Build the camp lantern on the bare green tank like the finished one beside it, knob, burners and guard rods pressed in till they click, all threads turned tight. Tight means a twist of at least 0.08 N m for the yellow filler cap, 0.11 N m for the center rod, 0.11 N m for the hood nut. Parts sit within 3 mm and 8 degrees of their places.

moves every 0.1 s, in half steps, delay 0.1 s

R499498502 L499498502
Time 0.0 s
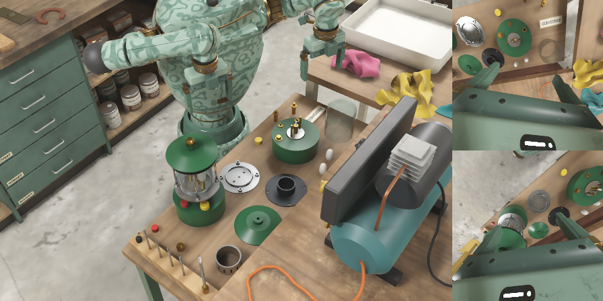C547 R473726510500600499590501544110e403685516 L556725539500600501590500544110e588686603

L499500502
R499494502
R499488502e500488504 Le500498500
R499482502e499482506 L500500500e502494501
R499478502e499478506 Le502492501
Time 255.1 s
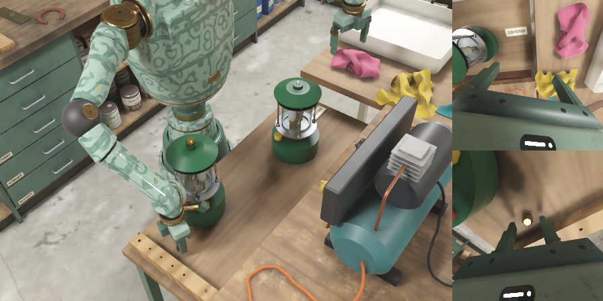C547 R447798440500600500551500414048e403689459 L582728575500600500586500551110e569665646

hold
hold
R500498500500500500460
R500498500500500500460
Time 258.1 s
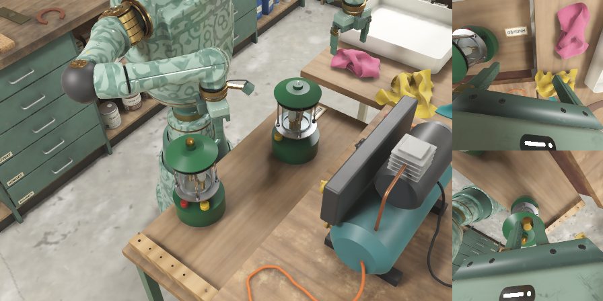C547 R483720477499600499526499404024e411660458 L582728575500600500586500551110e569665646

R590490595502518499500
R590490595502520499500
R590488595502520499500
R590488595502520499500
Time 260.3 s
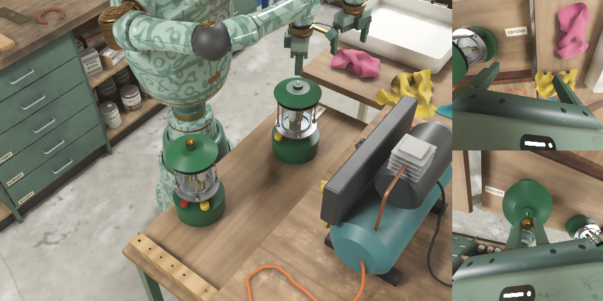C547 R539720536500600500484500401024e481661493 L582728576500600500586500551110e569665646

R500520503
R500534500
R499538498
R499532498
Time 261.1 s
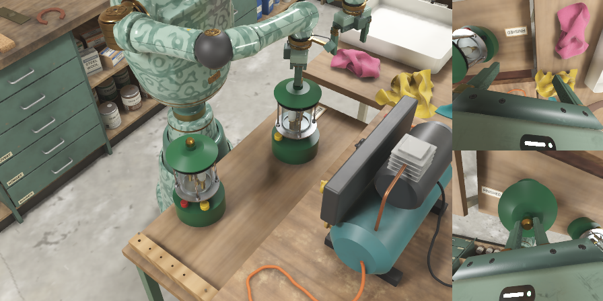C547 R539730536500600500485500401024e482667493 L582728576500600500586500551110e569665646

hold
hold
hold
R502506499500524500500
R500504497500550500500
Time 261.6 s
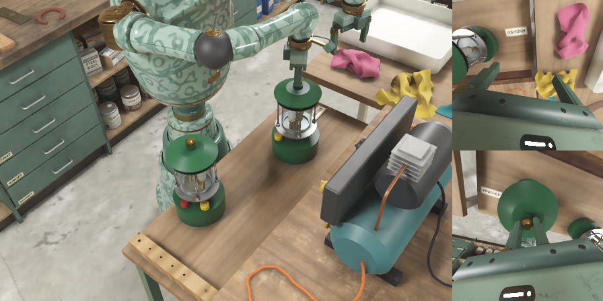C547 R539730536500600500485500401024e482667493 L582728576500600500586500551110e569665646

R499504498500580500500
R500504497498604501500
R500504497500616503500
R499504498501618502500
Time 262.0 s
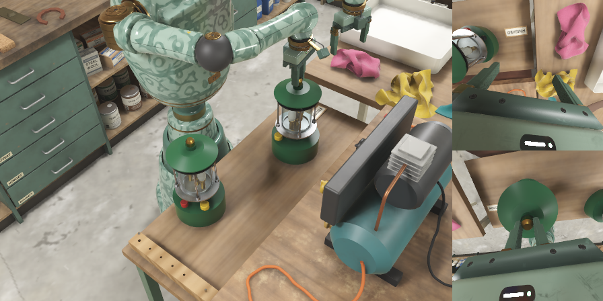C547 R539730536500600500429500430024e482670492 L582728576500600500586500551110e569665646

R500504497498616501500
R499504498500616503500
R498504497500618503500
R498504497500618503500
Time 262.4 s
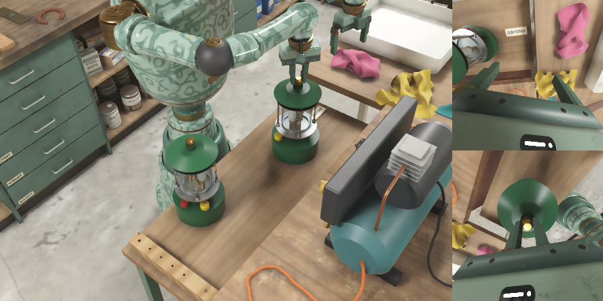C547 R539730536501600500400501495024e482673492 L582728576500600500586500551110e569665646

R498504497500618503500e498534501
R498504497500614503500
R496504498500594503500
R496504498501568502500
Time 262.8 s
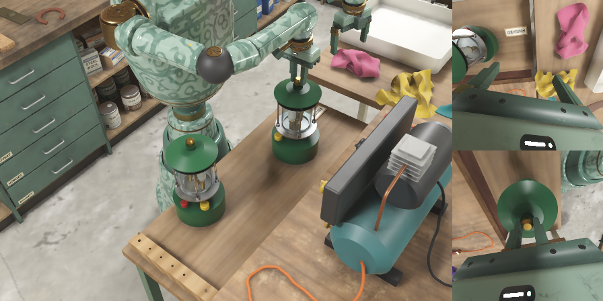C547 R539730536501600499429501571024e482679492 L582728576500600500586500551110e569665646

R496504498501538502500
hold
hold
R499498498500500500500
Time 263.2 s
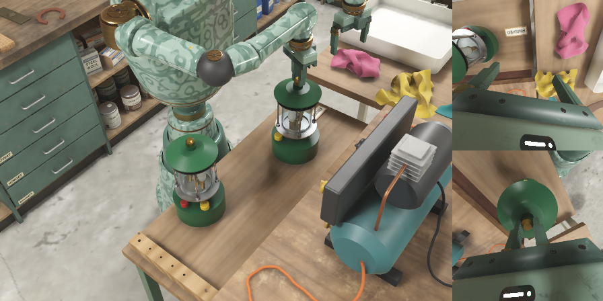C547 R539730536501600499455501589024e482681492 L582728576500600500586500551110e569665646

hold
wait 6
R498498501500500500510
hold
hold
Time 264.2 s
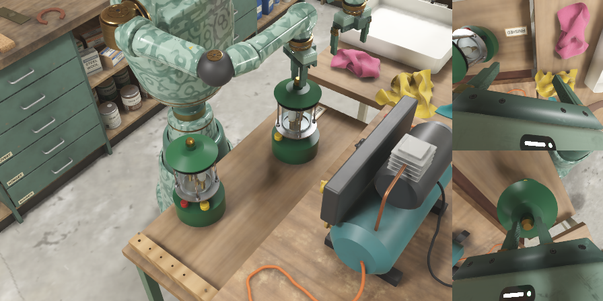C547 R539730536501600499455501589034e482681493 L582728576500600500586500551110e569665646

R499500498501486502500
R497500500501464502500
R497500500501434502500
R499500498500404500500
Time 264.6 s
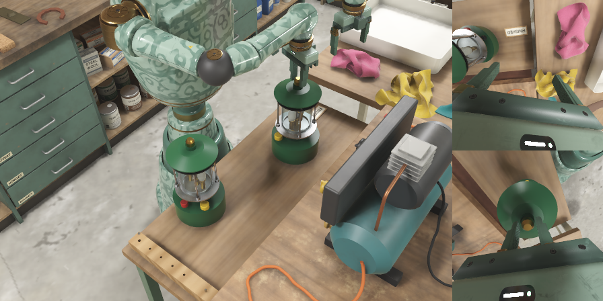C547 R539730536500600500440500580034e482680492 L582728576500600500586500551110e569665646

R499498498500386500500
R498498501502380499500
R498498501502380499500
R500500500500380497500
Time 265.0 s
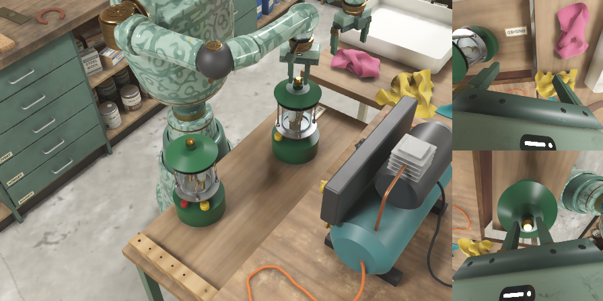C547 R539730536500600500401500511034e482675492 L582728576500600500586500551110e569665646

R500498500500380497500
R498498501500380500500
R498498501500380500500
R500498500502380499500
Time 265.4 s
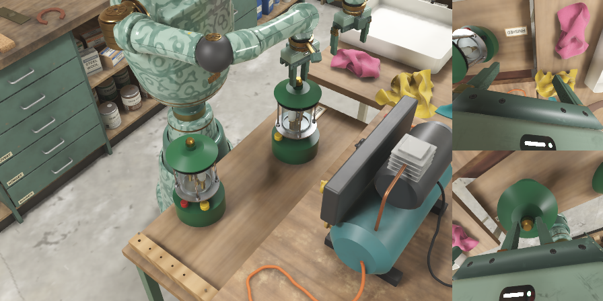C547 R539730536499600500428500431034e482670493 L582728576500600500586500551110e569665646

R498500501502380499500
R498500501500380497500
R498500501500380497500e497488500
R499498498500380500500
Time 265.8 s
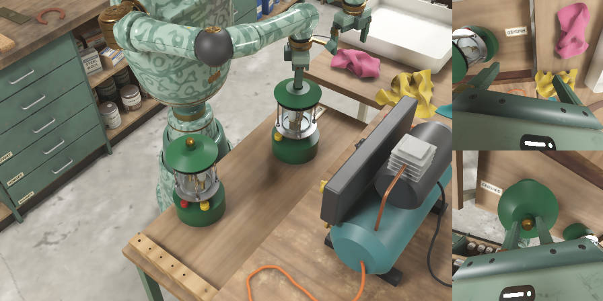C547 R539730536500600500507500400034e482666493 L582728576500600500586500551110e569665646

R500498500500382500500
R500498500502382499500
R498498501502380499500
R498498501502380499500
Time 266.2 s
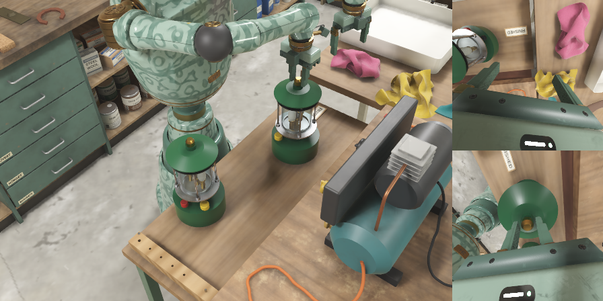C547 R539730536500600500580500441034e482663494 L582728576500600500586500551110e569665646

R498500501500380500500
R500500500499380498500
R500500500500380497500
R498498501502380499500
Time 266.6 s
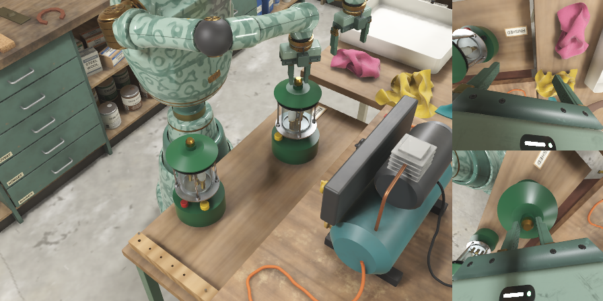C547 R539730536500600499597500524034e482660495 L582728576500600500586500551110e569665646

R499498498500380500500e502498503
R500498500500380500500
R500500500500396500500
R500498500500420500500
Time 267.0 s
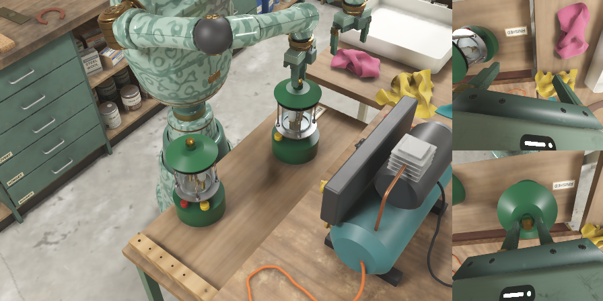C547 R539730536500600500545500589034e482659495 L582728576500600500586500551110e569665646

R498500501500452500500
R498500501500480500466
hold
hold
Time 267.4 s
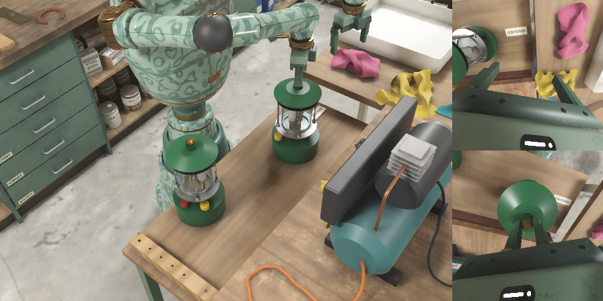C547 R539730536500600500517500599024e482658496 L582728576500600500586500551110e569665646

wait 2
R498498501500514500500
R498500501500536500500
R498500501500568500500
R498500501500598500500
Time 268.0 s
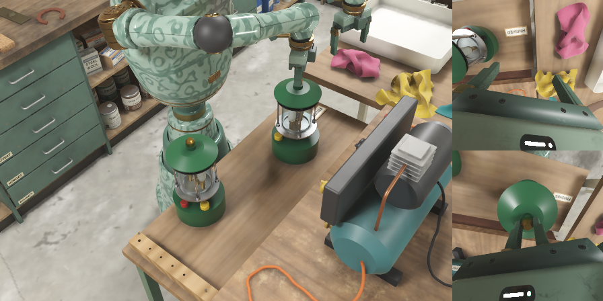C547 R539730536500600500529500596024e482658496 L582728576500600500586500551110e569665646

R498500501500616500500
R498500501500622500500
R498500501500624503500
R498500501500622503500
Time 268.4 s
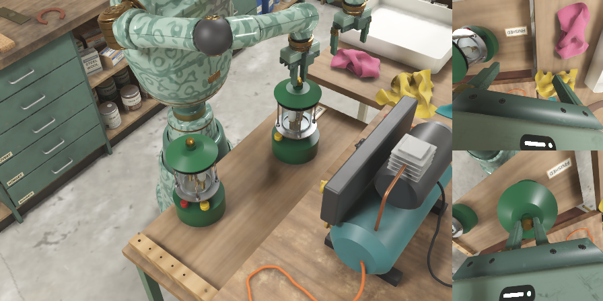C547 R539730536500600500588500548024e482659495 L582728575500600500586500551110e569665646

R498500501498622501500e502520496
R498500501498622501500
R498500501501622502500
R498500501501622502500
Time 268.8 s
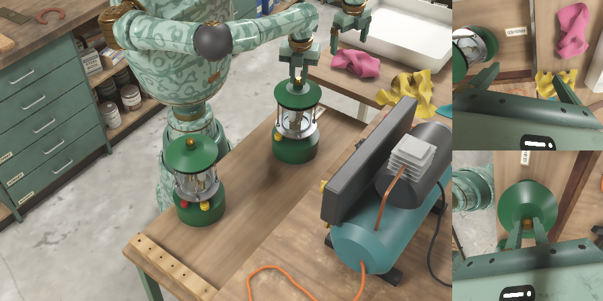C547 R539730536500600499592499462024e482662494 L582728576500600500586500551110e569665646

R498500501501622502500
R500500500500624503500
R500500500501624502500
R500500500501622502500
